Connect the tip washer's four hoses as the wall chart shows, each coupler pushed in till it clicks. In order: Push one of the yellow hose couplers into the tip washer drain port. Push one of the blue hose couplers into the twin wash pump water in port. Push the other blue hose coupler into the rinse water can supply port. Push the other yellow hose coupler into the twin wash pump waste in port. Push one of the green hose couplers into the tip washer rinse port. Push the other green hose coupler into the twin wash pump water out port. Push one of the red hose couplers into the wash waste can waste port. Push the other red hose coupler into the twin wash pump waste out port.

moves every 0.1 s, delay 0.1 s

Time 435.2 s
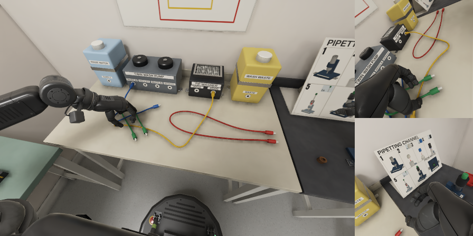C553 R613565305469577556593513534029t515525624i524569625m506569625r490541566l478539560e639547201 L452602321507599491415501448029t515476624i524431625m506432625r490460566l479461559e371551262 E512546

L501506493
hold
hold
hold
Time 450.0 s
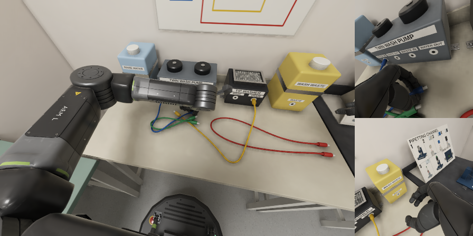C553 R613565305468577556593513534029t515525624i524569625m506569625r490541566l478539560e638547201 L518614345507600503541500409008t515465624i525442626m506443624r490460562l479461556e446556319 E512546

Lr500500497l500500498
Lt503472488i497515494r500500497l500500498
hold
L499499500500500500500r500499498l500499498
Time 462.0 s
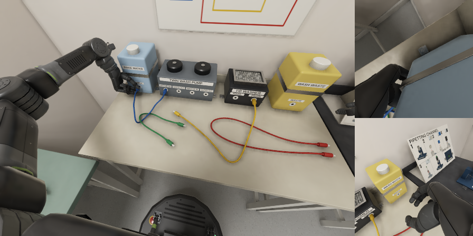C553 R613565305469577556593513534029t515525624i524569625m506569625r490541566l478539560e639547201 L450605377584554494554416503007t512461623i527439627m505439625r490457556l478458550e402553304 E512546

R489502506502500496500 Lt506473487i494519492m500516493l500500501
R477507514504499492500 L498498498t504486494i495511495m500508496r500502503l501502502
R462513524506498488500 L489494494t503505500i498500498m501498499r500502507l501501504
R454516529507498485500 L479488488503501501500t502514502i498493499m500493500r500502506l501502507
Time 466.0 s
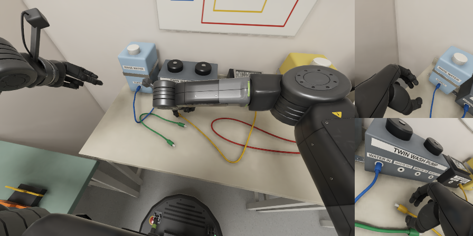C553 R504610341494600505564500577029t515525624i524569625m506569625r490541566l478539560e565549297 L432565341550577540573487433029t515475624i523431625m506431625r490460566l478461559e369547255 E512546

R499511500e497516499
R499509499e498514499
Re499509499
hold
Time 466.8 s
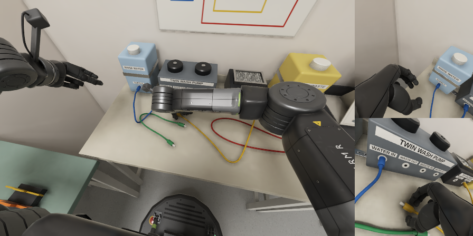C553 R503615342495600505565500576026t515527624i524567625m506568625r490541566l478539560e565555297 L432565341550577540573487433029t515475624i523431625m506431625r490460566l478461559e369547255 E512546

Rt500505500i500496500
Rt500504500i500496500m500496500
Rt500504500i500496500m500496500
Rt500504500i500495500m500496500
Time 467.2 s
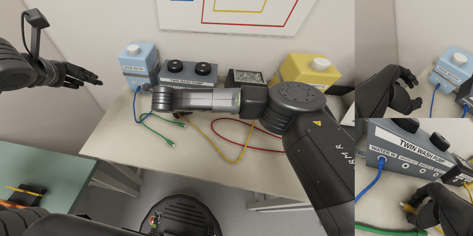C553 R503615342495600505565499576016t515532624i524562625m506563625r490541566l478539560e564555297 L432565341550577540573487433029t515475624i523431625m506431625r490460566l478461559e369547255 E512546

Rt500504500i500495500m500496501
Rt501500500i500500499m500496501
Ri500501500m500496501
Rm500495500
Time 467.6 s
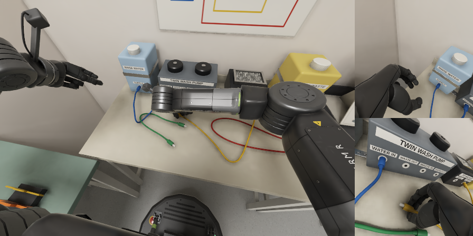C553 R503614342494600505565500576013t515532625i524561625m506558625r490541566l478539560e565555297 L432565341550577540573487433029t515475624i523431625m506431625r490460566l478461559e369547255 E512546

Rm500495500 L501499499
Rt500507498i499497499m500499499
Rt501519494i499492497m500496497r500500497l501500498
Rt502528489i498487495m499490494
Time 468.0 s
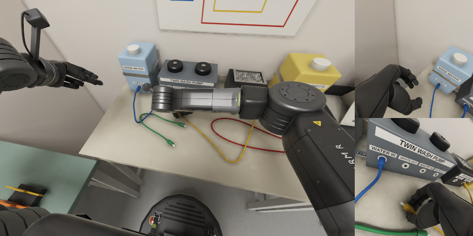C553 R503615342495600505565500576010t516534624i524561625m506557624r490541566l479539559e564555297 L432565341550577540573487433029t515475624i523431625m506431625r490460566l478461559e369547255 E512546

Rt503528488i498486495m499488494r500500497l501500497
Rr500500497l501500497
hold
Rr500500497l500500498
Rr500500497l500500498
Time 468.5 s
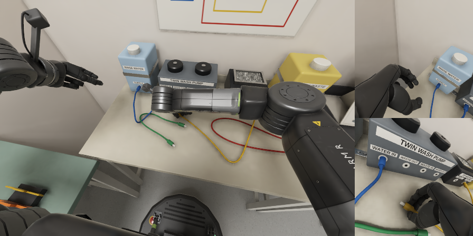C553 R503615342494600505565500576008t515536624i524560625m505556624r490540561l479539555e565555297 L432565341550577540573487433029t515475624i523431625m506431625r490460566l478461559e369547255 E512546

hold
Rr500501497l500501498
R502497499500501501500
R502489499500503502500e501502500
R503483499500509505500r500501498l500501499e502502500
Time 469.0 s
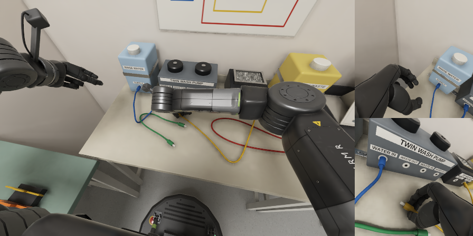C553 R503614342494600505565500576008t515536624i524561625m505557624r490541558l479540553e565555297 L432565341550577540573487433029t515475624i523431625m506431625r490460566l478461559e370547255 E512546

R503482499500515508500
R505483499500521511500
R506484500499524513500t503527489m500487494r499502499l500501499e503495500
R507485500498525514500e505487500
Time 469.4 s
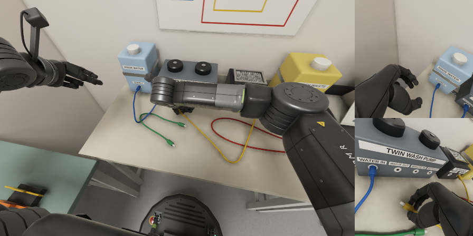C553 R504608342484598507579508560008t515536624i524561625m505557624r490542556l478541552e566555297 L432565341550577540573487433029t515475624i523431625m506431625r490460566l478461559e369547255 E512546

R508485501497524514500e505480501
R510486501496524514500e509484500
R513489502495524514500e512494499
R515494503494524515500
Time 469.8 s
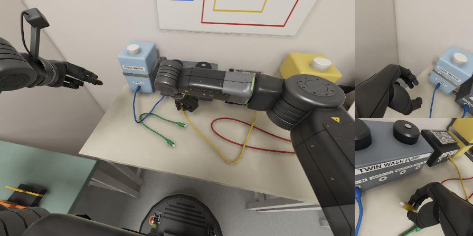C553 R506603342469594511591526532008t515536624i524561625m506557625r489543556l478542551e570549297 L432565341550577540573487433029t515475624i523431625m506431625r490460566l478461559e369547255 E512546

R516499504493523515500
R516503506492522515500
R514504507491522516500
R513505509491520514500
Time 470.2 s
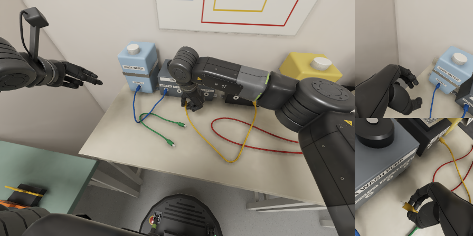C553 R511602345455588514589546500008t515536624i524561625m506557625r489543556l478542551e576554295 L432565341550577540573487433029t515475624i523431625m506431625r490460566l478461559e369547254 E512546

R512505511492516512500
R512505514495511508500
R512506516
R510505513
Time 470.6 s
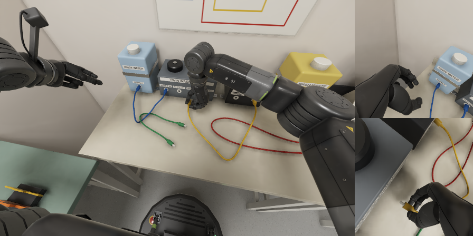C553 R515604350445582516579557478008t515536624i524561625m506557625r489543556l478542551e578557295 L432565341550577540573487433029t515475624i523431625m506431625r490460566l478461559e369547254 E512546

R506502507
hold
hold
R500499499
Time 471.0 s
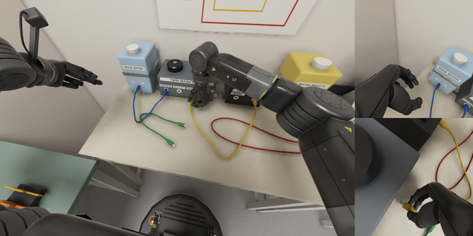C553 R517605353445582516579557478008t515536624i524561625m506557625r489543556l478542551e577557295 L432565341550577540573487433029t515475624i523431625m506431625r490460566l478461559e369547254 E512546

R500499500
R500499505502498500500
R501498509503497500500
R501498512504496500500
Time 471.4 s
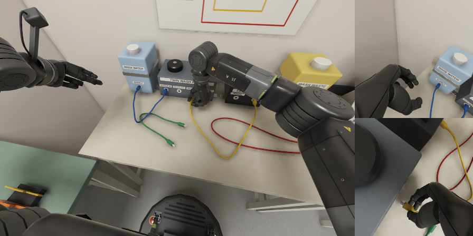C553 R517606355445582516580557481008t515536624i524561625m506557625r489543556l478542551e577557295 L432565341550577540573487433029t515475624i523431625m506431625r490460566l478461559e369547254 E512546

R501498511
R502498510502499500500
R503498508
R502499507
